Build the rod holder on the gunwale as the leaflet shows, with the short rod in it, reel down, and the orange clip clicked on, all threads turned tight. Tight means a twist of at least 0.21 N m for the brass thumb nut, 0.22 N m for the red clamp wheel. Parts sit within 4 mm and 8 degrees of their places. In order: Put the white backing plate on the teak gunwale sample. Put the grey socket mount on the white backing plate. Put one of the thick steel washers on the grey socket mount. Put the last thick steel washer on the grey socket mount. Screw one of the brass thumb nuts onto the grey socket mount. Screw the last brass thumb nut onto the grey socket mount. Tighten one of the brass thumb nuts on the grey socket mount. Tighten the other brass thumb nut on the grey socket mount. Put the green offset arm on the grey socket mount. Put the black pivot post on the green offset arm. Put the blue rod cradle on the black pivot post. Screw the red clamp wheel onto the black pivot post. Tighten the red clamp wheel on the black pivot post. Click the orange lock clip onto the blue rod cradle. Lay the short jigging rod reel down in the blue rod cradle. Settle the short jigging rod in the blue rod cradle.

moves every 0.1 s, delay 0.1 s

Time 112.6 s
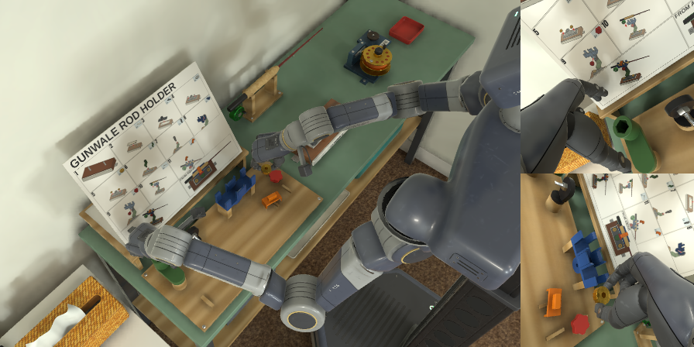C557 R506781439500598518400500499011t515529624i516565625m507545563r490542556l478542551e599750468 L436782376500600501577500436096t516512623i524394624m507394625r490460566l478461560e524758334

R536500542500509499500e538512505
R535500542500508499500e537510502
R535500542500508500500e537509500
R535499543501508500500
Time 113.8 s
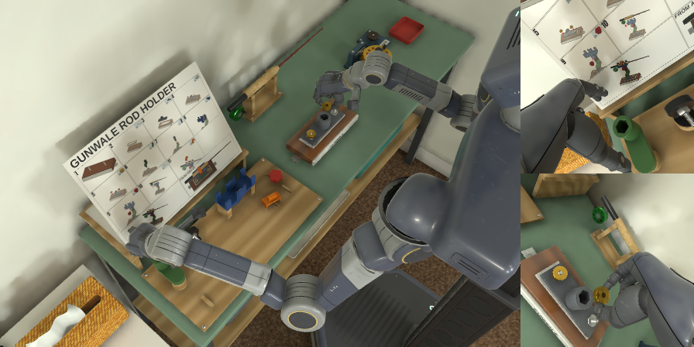C557 R551784496506599516407500538011t516529624i516565625m507545563r490543556l478542551e643761464 L437782376500600501577500436096t516512623i524394624m507394625r490460566l478461560e524758334

R515520517
R506516507
R502508501
hold
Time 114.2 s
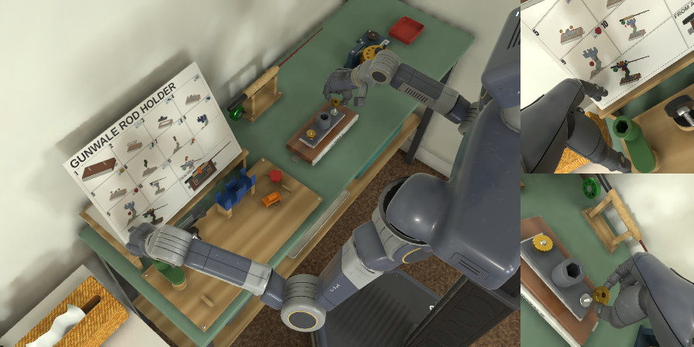C557 R558792505507598516409500542011t516529624i516565625m507545563r490543556l478542551e648763458 L437782376500600501577500436096t516512623i524394624m507394625r490460566l478461560e523758334

hold
hold
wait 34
Rt502514496i502488497
hold
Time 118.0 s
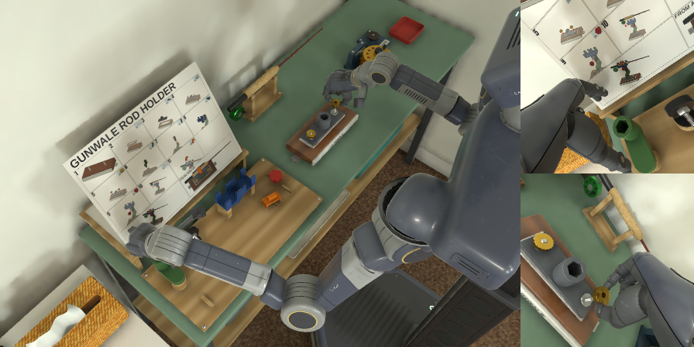C557 R558792505507598516409500542011t516529624i516565625m507545563r490543556l478542551e648763458 L436782376500600501577500436096t516512623i524394624m507394625r490460566l478461560e523758334

R502501501499500500500
R503503502
R503504502
R503504500
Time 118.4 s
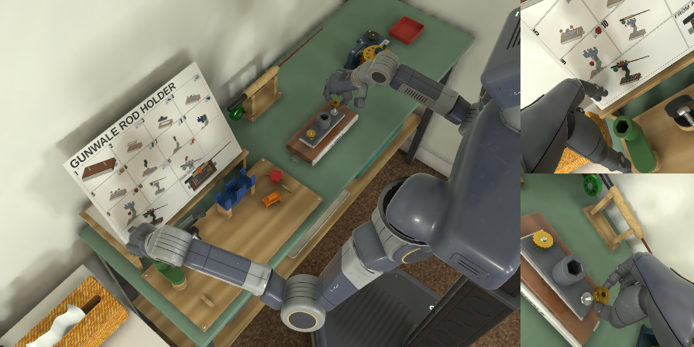C557 R559794505507599515409500542011t516529624i516566625m507545563r490543556l478542551e648763458 L436782376500600501577500436096t516512623i524394624m507394625r490460566l478461560e523758334

R502504500500501500500
R501505500
R501505499
R501504499
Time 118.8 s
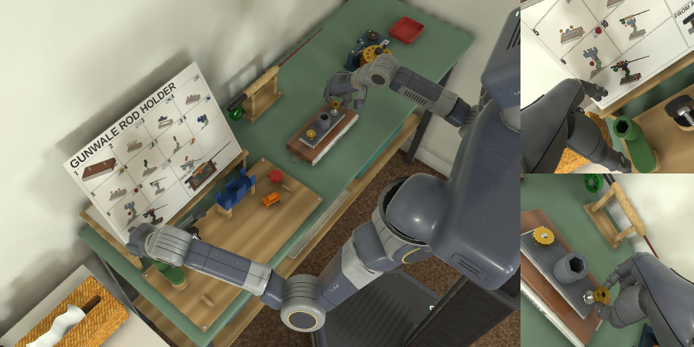C557 R559796505508599515410500543011t516529624i516566625m507545563r490543556l478542551e648764457 L436782376500600501577500436096t516512623i524394624m507394625r490460566l478461560e523758334

R501504499
R501505499
R501505500
R501504500
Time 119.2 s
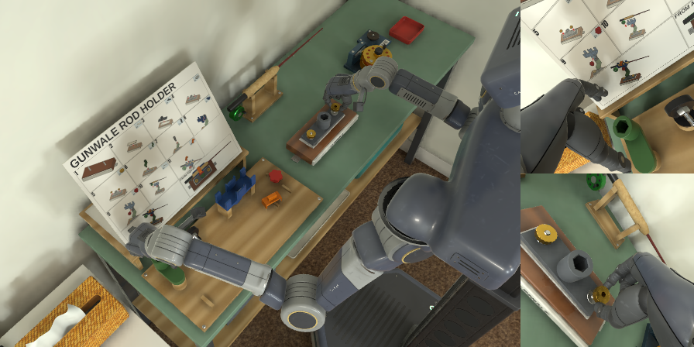C557 R559798505508599515410500543011t516529624i516566625m507545563r490543556l478542551e648764455 L436782376500600501577500436096t516512623i524394624m507394625r490460566l478461560e523758334

R501504500
R501504500
R501502499
hold
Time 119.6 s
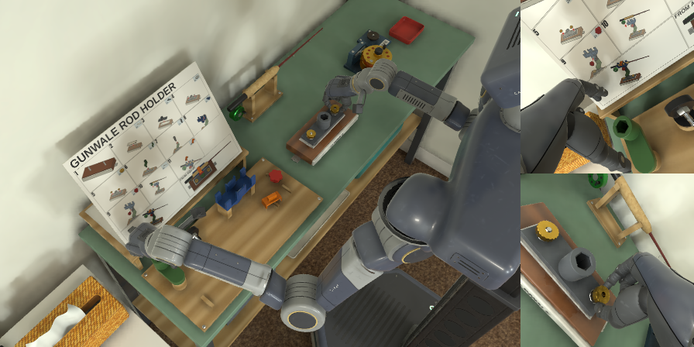C557 R559800505508599515410500543011t516529624i516566625m507545563r490543556l478542551e648765454 L436782376500600501577500436096t516512623i524394624m507394625r490460566l478461560e523758334

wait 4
R501500498
hold
hold
hold
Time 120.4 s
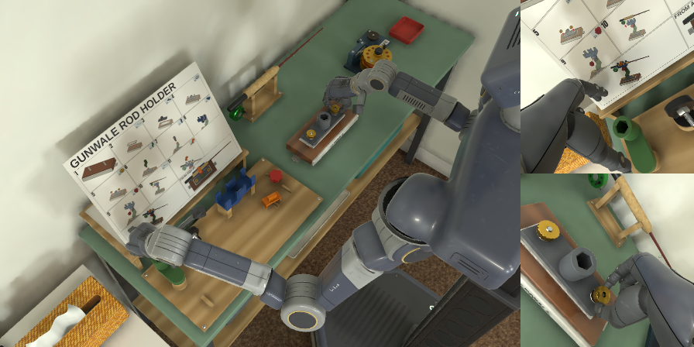C557 R559800505507599515410500543011t516529624i516566625m507545563r490543556l478542551e648765454 L437782376500600501577500436096t516512623i524394624m507394625r490460566l478461560e523758334

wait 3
R500501497t502509497i501490497
R501502495t500503499i500497499
R504501494t500499500i500501500
R507501493t501497500i501501500
R511501492t501495501i501501500
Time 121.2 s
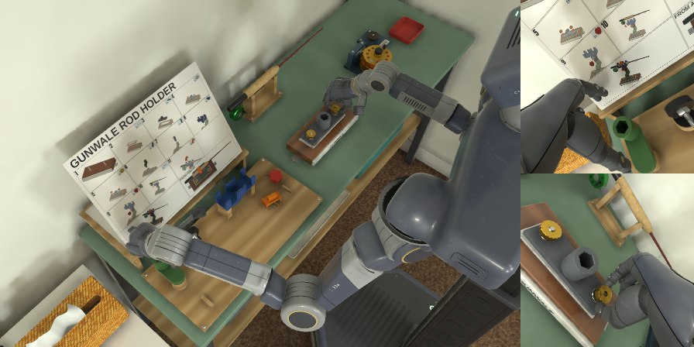C557 R560800504507599516410500543013t515529624i515571626m507545563r490543556l478542551e648765452 L436782376500600501577500436096t516512623i524394624m507394625r490460566l478461560e523758334

R514501493t500495500i501499499
R516502497t500488500i502503499m500499505r500500503l500498504e506501490
R517502500t500481500i502508499m500500506r500499504l500499503
R517501501t500483500i502505499m500500506r500498507l501498506
